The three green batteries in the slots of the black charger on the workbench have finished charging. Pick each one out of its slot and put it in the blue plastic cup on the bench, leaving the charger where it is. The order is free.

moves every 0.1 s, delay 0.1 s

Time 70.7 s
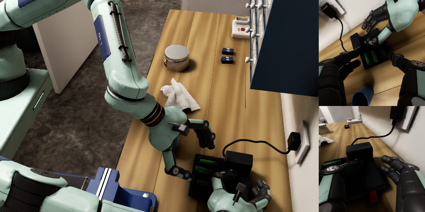C546 R560691361545540580584509447050t500463677i515535678m485535678e445638322 L528675370562578489449529419074t500556677i515459671m485459672e455592457

L504503499t500490495i500510491m500510490
L504503500500500502500t500490490i500510496m500510495
Rt500502500 L504503499500500503500t500489485i500509498m500510498
L504503499501500503500t500490486i500505500m500505500
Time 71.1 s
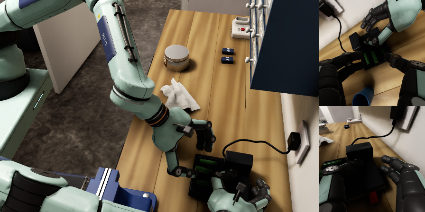C546 R560691361545540580584509447050t500463676i515535678m485535678e445639322 L530676370559580489448528419049t500543670i515471660m485471660e456594456

L504504499501501503500t500490491i500505500m500505500
L504504499t500492496i500504500m500504500
L504504499500500502500t500493499
L503504499500500503500t500494500
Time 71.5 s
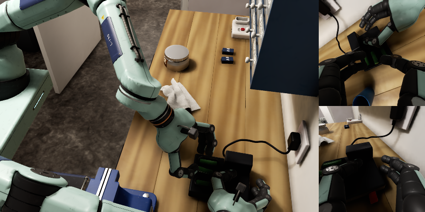C546 R560691361545540579584509447050t500463676i515535678m485535678e445638322 L531678370556582490446526420031t500531658i515477660m485477660e457596455

L503503499500500503500t500494500
Rt500502501 L503504499501500503500t500498500i500501500m500501500
L503504499501500503500t500496498i500504499m500504499
L503505499t500498500i500500501m500500501
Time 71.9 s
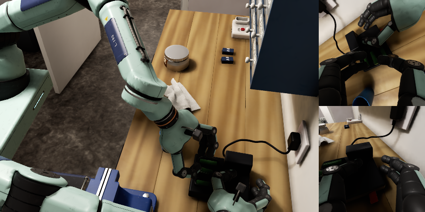C546 R560691361545540579584509447050t500463677i515535678m485535678e445638322 L532679369552585490445525420024t500525658i515479660m485479660e458598454

L503504500500500502500t500498500i500501500m500501500
L503504500500501503500t500499501i500498500m500498500
Rt500502500 L503504500501501503500i500499500
L503505500501500502500
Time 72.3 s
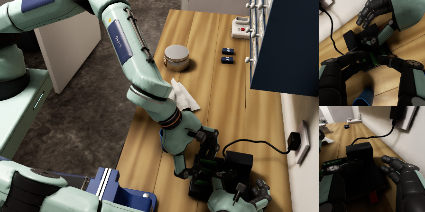C546 R560691361545540579584509447050t500463677i515535678m485535678e445638322 L532680369549586490444523420021t500523658i515479660m485480660e458600453

L502505499500500502500
L502505499500500503500
L502504500501500503500
L502505500501500503500
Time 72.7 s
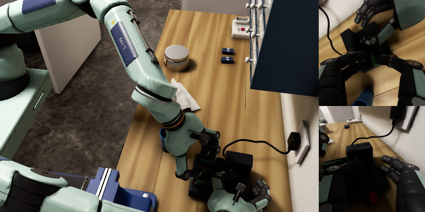C546 R560691361545540580584509447050t500463677i515535678m485535678e445639322 L533682369546588491443521421021t500523658i515479660m485479660e459602452

L501505500
Rt500502499 L501505500500501502500
L502504500500501503500
L502504500
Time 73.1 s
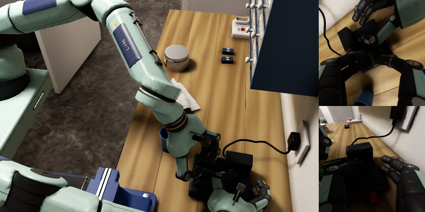C546 R560691361545540580584509447050t500463677i515535678m485535678e445639322 L533684369544590491442520421021t500523658i515479660m485479660e459603451

hold
L501502500500500501500
Rt500502500 L501501500
hold
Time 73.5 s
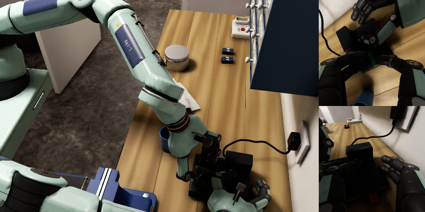C546 R560691361545540579584509447050t500463676i515535678m485535678e445638322 L533684369541591491441519421021t500523658i515479660m485479660e460605450

hold
Rt500502501 L501506500t500499500
L501511500t500497499i500502499m500501499
L501512500t500499500i500501500m500501500
L501510500t500499500
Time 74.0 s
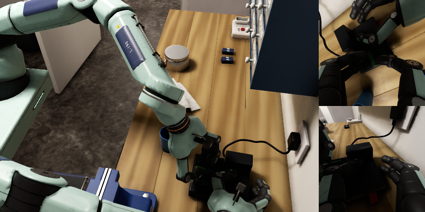C546 R560691361545540579584509447050t500463677i515535678m485535678e445638322 L533686369541591491441519421020t500522658i515479660m485479659e460605450

L501508500t500498499i500502499m500502500
L501507500t500500501i500501500m500500501
Lt500497501i500504501m500504501
L501504500t500497502i500504501m500504501
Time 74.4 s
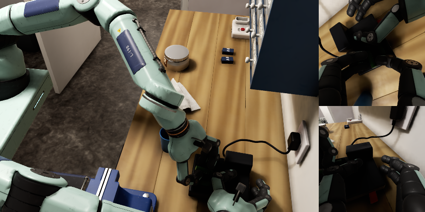C546 R560691361545540580584509447050t500463677i515535678m485535678e445638322 L533689369541591491441519421017t500520657i515481659m485480660e461607450

Rt500501500 Lt500497501i500505500m500505500
Lt500497501i500505500m500502500
L502504500t500497500i500505500m500500499
Lt500497500i500505500
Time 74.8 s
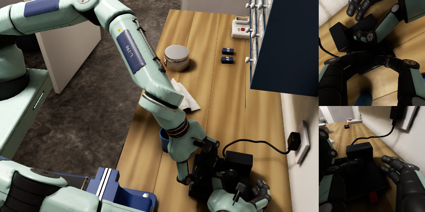C546 R560691361545540579584509447050t500463677i515535678m485535678e445639322 L533689369541591491441519421009t500516658i515486660m485483660e461607450

Lt500496500i500505500
Li500505500
Lt500501500i500501500
Rt500501499 Lt500500499i500500499m500502499
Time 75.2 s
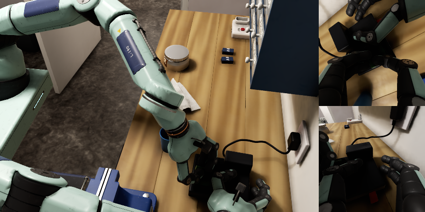C546 R560691361545540579584509447050t500463677i515535678m485535678e445639322 L533690369541591490441518421003t500513658i515491660m485482660e461607450

Li500500498m500503499
Lt500498499i500501499
Rt500501500
L502501500i500501500
L502499500
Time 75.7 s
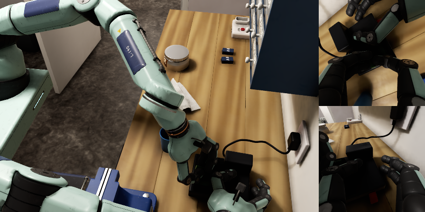C546 R560691361545540579584509447050t500463676i515535678m485535678e445639322 L533690369541591491441519421003t500513658i515492659m485483659e461607450

Rt500501501 L502498500
L501497500t500498499i500501500m500503500
Rt500502501 L501496500t500497498m500503499
L501496500t500496498i500502499
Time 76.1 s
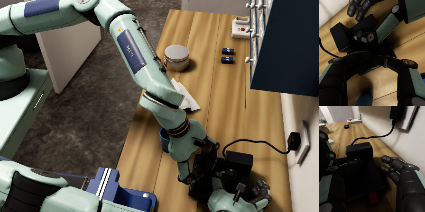C546 R560691361545540579584509447050t500462676i515535678m485535678e445638322 L533689369541591491441519421002t500513658i515493659m485484659e461607450

Li500502499m500504498
Lt500499500i500501500m500501500
Lt500499500i500501500m500501500
Li500502500m500501500
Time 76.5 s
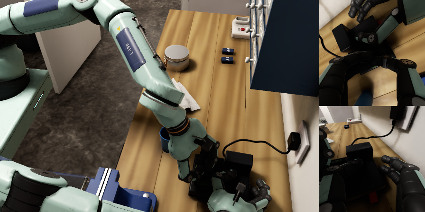C546 R560691361545540579584509447050t500463677i515535678m485535678e445638322 L533688369541591491441519421000t500509656i515494658m485487658e460606450

Lt500498499m500502499
Lt500497499i500503499m500503499
Rt500502500 L500500500t500497499
L499497500m500502500
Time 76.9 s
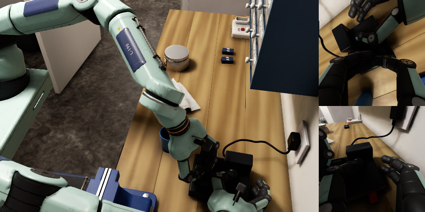C546 R560691361545540579584509447050t500463677i515535678m485535678e445638322 L533688369541591491441519421000t500508656i515495659m485488658e460606450

L498495500t500500501i500501500m500500501
L498494500t500499501m500500501
L498494500t500498500i500502499m500501500
L499494501t500497499e500498502
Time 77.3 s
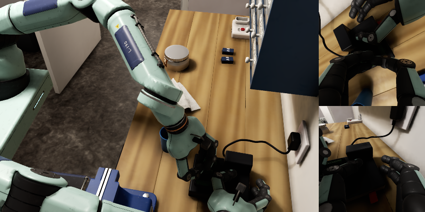C546 R560691361545540580584509447050t500463677i515535678m485535678e445639322 L532686369541591491441519421000t500508657i515495659m485489659e460604450

L500495501t500497498i500503498m500502499e500499502
Lt500497498m500502499
Lt500498499i500502499m500501500
Rt500502499 Lt500501501i500500501m500498501
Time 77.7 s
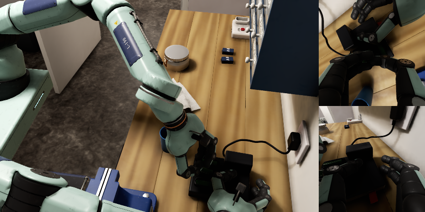C546 R560691361545540580584509447050t500463677i515535678m485535678e445639322 L531683369541591491441519421000t500507657i515495659m485490658e460603451

hold
L501502499t500502501i500499500
L501504499t500505501i500495500m500496501
L502506499t500510501i500490500m500494501
L503507500t500510500i500489500m500494501
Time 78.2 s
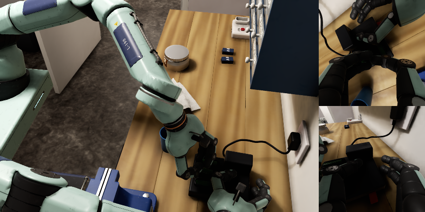C546 R560691361545540579584509447050t500463676i515535678m485535678e445639322 L531684369541591491441519421000t500510658i515492660m485487659e460604451

Rt500502501 L503508500t500507500
L503509499
L502510499
L501509500
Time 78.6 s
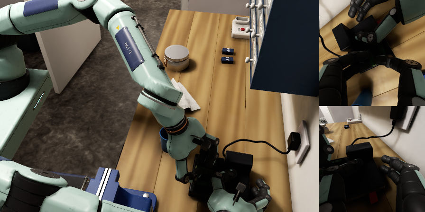C546 R560691361545540579584509447050t500463677i515535678m485535678e445638322 L532687369541591491441519421014t500519658i515483660m485483660e460605450

L501506500
L501503500
hold
hold
Lt500497500i500502500m500502500
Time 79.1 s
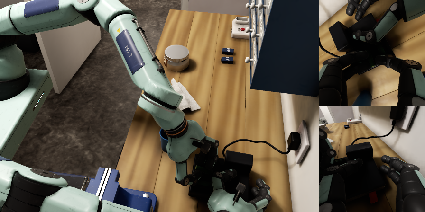C546 R560691361545540580584509447050t500463677i515535678m485535678e445639322 L532689369541591491441519421014t500519658i515483660m485482660e461606450

L501502500t500494500i500505500m500505500
hold
Lt500496500i500505500m500499500
Rt500501500 Lt500497500i500505500m500499500
Lt500502500i500505500
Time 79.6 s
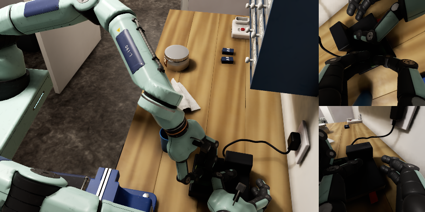C546 R560691361545540580584509447050t500463677i515535678m485535678e445639322 L532689369541591491441519421005t500514658i515487660m485484660e461606450

Li500505500
Lt500499499i500500499m500503499
Li500499499
Lt500496499i500499499
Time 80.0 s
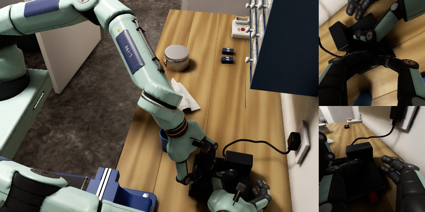C546 R560691361545540580584509447050t500463677i515535678m485535678e445639322 L532690369541591491441519421004t500515658i515492660m485483660e461607450

Lm500503499
L501500499
L502498499
L503497499i500501500m500504499
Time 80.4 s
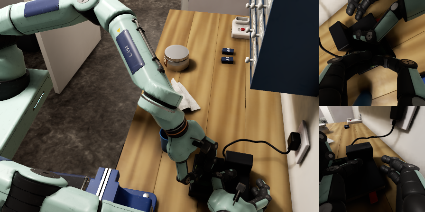C546 R560691361545540580584509447050t500463677i515535678m485535678e445639322 L532689369541591491441519421002t500512658i515491659m485483660e461607450

L503496499t500498499
L503495499t500496497i500502499m500504498
L503496499t500495497i500502499m500505498
L502499500t500495497i500502499m500505498
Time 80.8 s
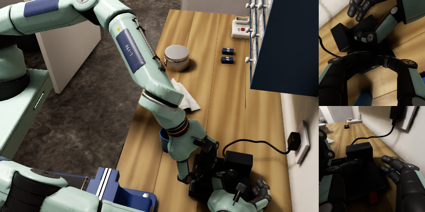C546 R560691361545540580584509447050t500463677i515535678m485535678e445639322 L533688369541591491441519421002t500512659i515492659m485484660e460606450

hold
Li500502499m500503499
Lt500499500i500502500
Lt500501501i500500501m500501500
